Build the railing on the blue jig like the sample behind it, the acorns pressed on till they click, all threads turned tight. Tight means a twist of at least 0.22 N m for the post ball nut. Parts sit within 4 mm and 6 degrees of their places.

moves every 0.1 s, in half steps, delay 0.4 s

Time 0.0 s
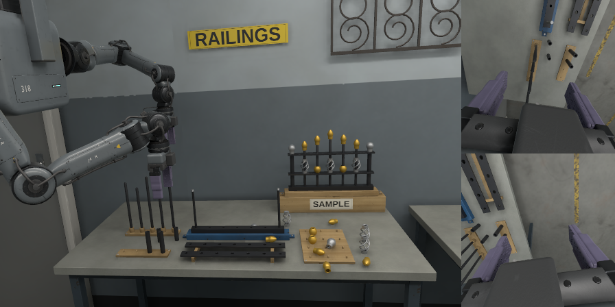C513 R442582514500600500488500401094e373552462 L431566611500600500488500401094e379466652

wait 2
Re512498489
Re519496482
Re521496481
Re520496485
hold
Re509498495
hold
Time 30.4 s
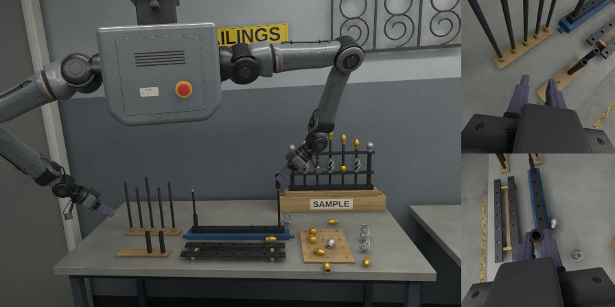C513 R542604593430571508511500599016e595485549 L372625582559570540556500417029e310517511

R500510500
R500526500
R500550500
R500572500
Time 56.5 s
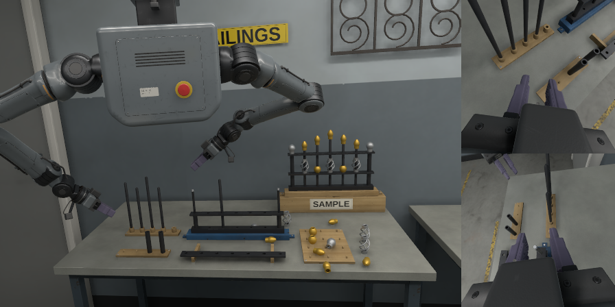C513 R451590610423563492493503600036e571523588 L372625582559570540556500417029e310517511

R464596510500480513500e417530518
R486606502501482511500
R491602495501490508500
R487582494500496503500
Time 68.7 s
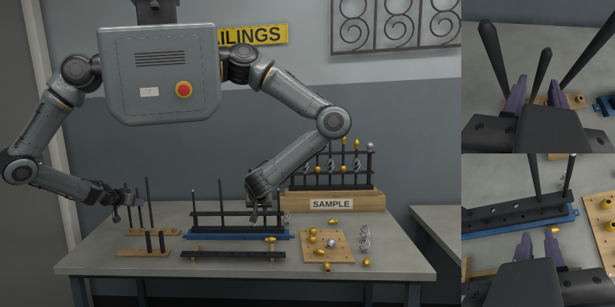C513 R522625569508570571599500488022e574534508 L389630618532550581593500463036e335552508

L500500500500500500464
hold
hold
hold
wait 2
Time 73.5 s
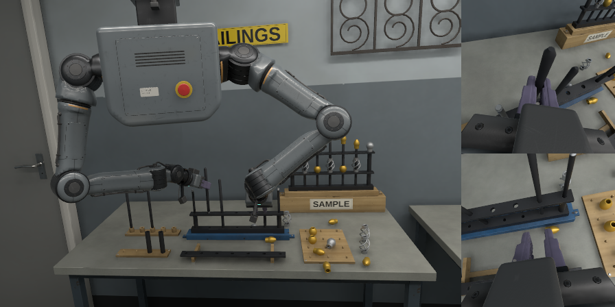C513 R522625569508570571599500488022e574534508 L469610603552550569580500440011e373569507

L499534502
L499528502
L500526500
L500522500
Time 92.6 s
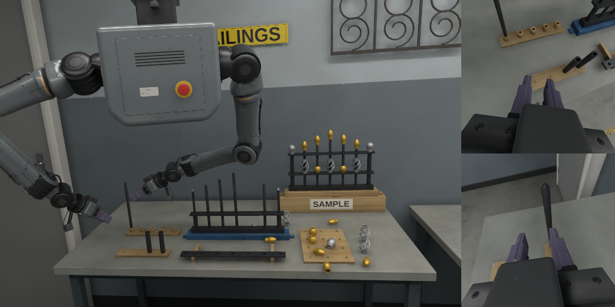C513 R387620613414550511513500599036e511565575 L373625566543570557580500440022e311512501

R502500501
hold
R497502500
R489512501
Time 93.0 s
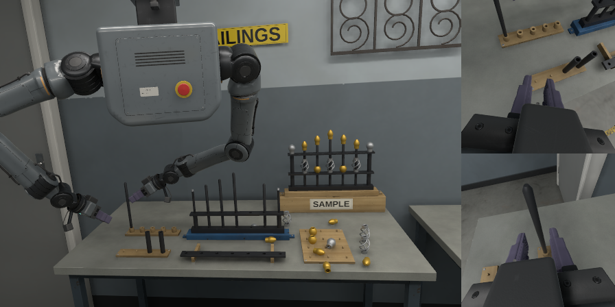C513 R383624619414550510511500599036e505563578 L373625566543570557580500440022e311512501

R479520504
R469526504
R468528505
R473524504
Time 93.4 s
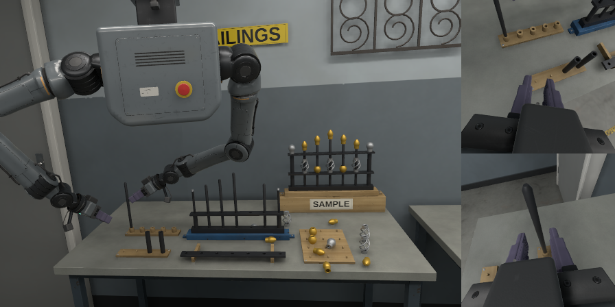C513 R383625619414550510511500599036e504563578 L373625566543570557580500440022e310512501

R485516503
R494508501
hold
hold
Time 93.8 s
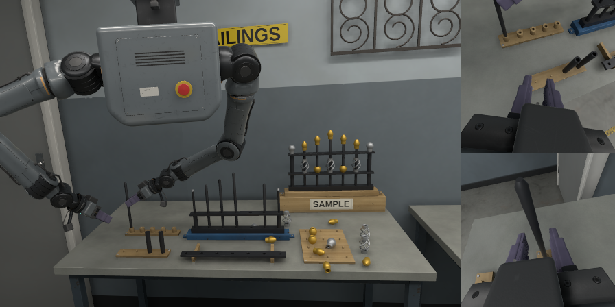C513 R378629620414550510511500599036e495561579 L373625566543570557580500440022e311512501

R500500500500500500464
hold
hold
hold
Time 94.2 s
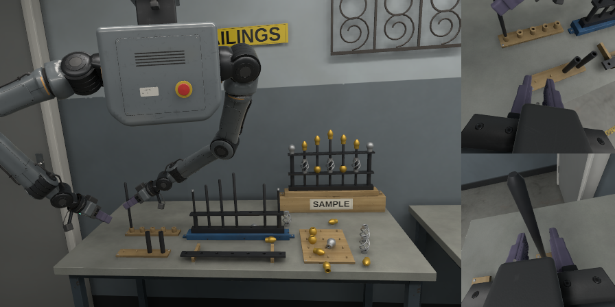C513 R375632620414550510511500599036e491560579 L373625566543570557580500440022e311512501

hold
hold
R499496502
R499484502
R499466502
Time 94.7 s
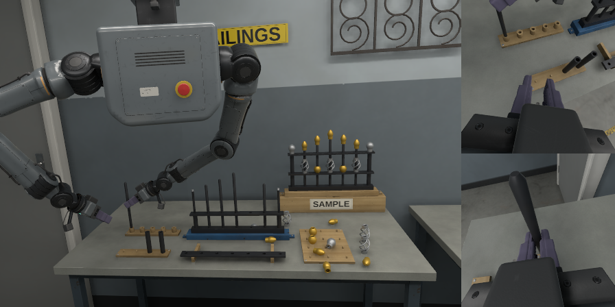C513 R375632620414550510511500599011e491560579 L373625566543570557580500440022e310512501

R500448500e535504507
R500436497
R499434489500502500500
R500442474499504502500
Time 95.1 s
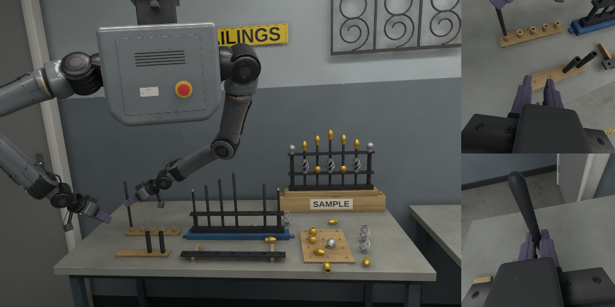C513 R375630620414550510511500599011e492560579 L373625566543570557580500440022e310512501

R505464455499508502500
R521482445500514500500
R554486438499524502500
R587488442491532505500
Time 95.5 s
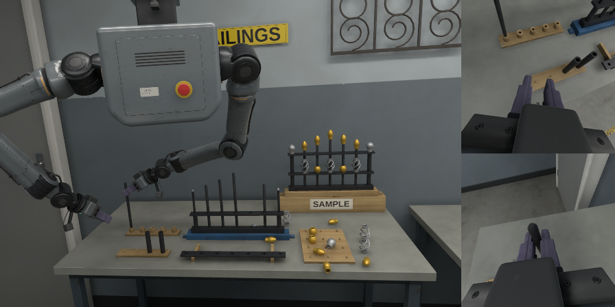C513 R374616619414550511513500599013e499561580 L373625566543570557580500440022e310512501

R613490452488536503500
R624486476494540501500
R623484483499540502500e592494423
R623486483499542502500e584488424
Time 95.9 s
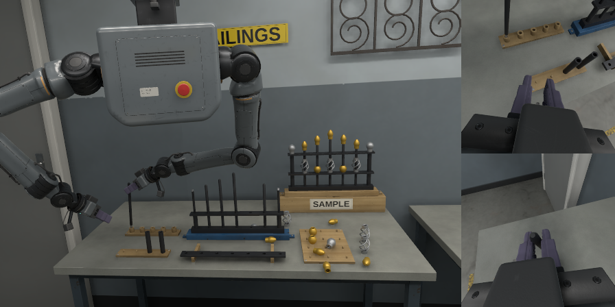C513 R383611610417549527528495596012e511567569 L373625566543570557580500440022e310512501

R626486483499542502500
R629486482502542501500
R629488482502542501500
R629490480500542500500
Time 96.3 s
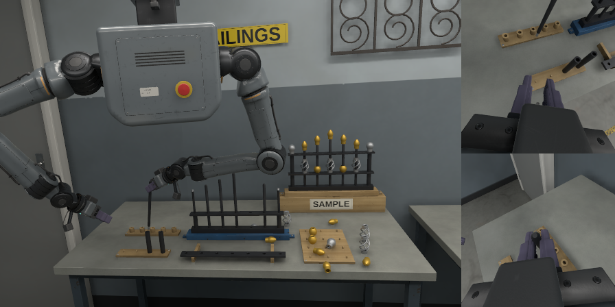C513 R410609603428550547554500584011e532569551 L373625566543570557580500440022e310512501

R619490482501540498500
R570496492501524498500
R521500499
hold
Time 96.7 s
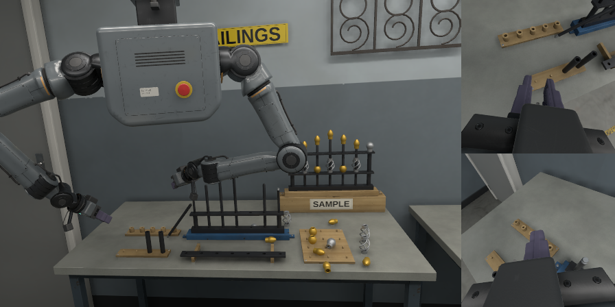C513 R434606599442550565575501566000e547564534 L373625566543570557580500440022e310512501

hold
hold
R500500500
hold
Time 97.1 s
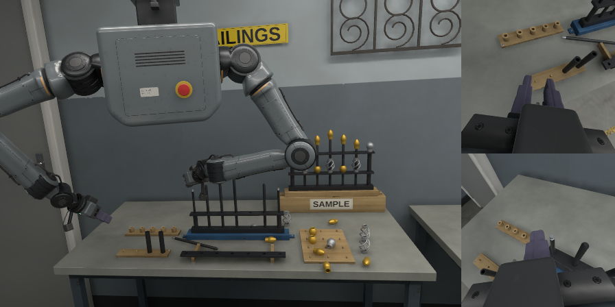C513 R450604597455550574586500552000e553560525 L373625566543570557580500440022e310512501

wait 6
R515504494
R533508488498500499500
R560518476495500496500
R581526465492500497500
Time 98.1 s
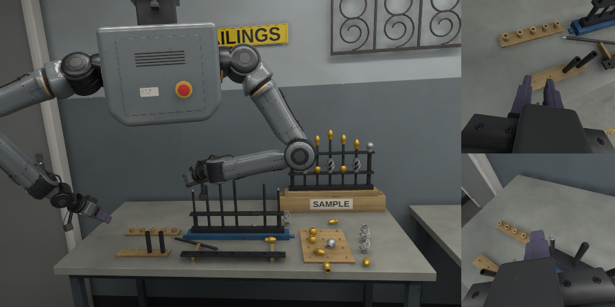C513 R450604597455550574586500552000e553560525 L373625566543570557580500440022e310512501

R594528459491500495500
R598530460492500494500
R598530460492500494500
R596530459489500494500
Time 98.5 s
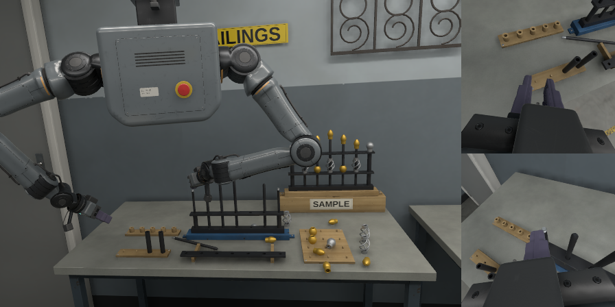C513 R455605595456551574586500552000e559556524 L373625566543570557580500440022e310512501

R596530459489500494500
R596530459491500493500
R599532459491500493500e540440527
R596530459491500495500
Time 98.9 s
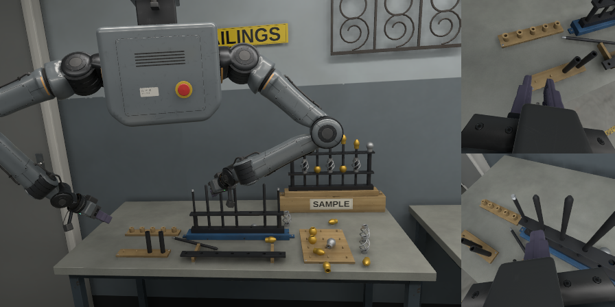C513 R478613585458558570586500552000e575541524 L373625566543570557580500440022e310512501

R590526464491500495500
R579524465494500495500
R557518476497500498500
R532512485
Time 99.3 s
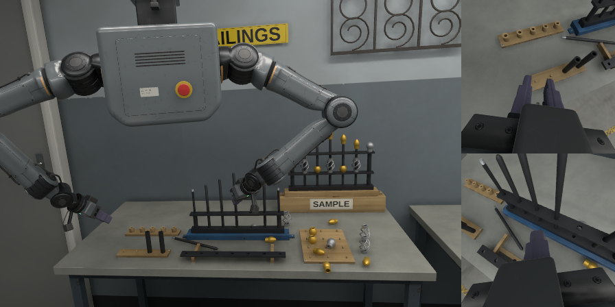C513 R497618577460565565585500552000e585527529 L373625566543570557580500440022e310512501

R514506496
R504502498
hold
hold
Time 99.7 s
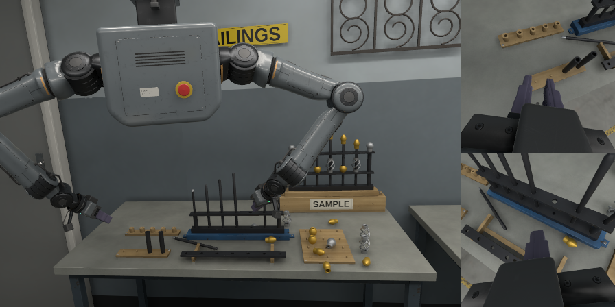C513 R516624569462569561585500552000e589518532 L373625566543570557580500440022e310512501

R509500507 L500500500500500500514
R525500517 L503500500
R549500531 L519500505500502503500
R567498541 L541500507501504506500
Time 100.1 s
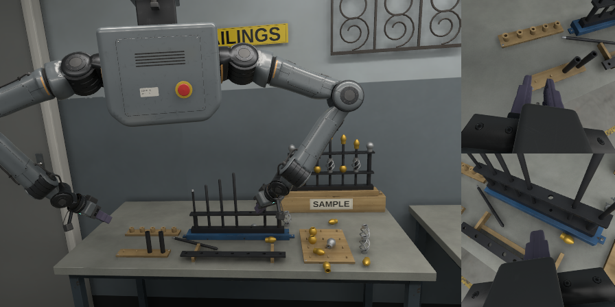C513 R518625568462569561585500552000e590518532 L373625566543570557580500440022e310512501

R581498546 L569502509500512516500
R584500549 L591504511499524527500
R584500552 L601502514498532534500
R584500552 L600502516497534539500
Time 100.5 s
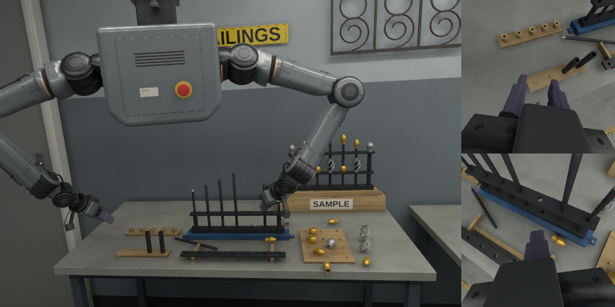C513 R526625573462569561585500552000e591515535 L376625567542570557580501439036e311513501

R583500553 L600504513495538539500
R580500556 L599504510494540536500
R574500564 L597502513494540536500
R568500569 L597504510493542535500
